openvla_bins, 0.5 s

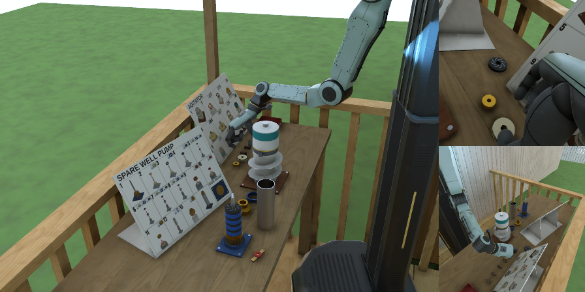R 100 5 1851, 9 97 21, -98 12 -13, 33, tips 21 20 133, 21 92 134, 8 52 89, -13 48 79. Base. Camera 994, -4 -87 -50

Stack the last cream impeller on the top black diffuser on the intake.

129 143 136 128 128 128 73 128 128 128 128 128 128 128 128 128 128 128 128 128 128 128
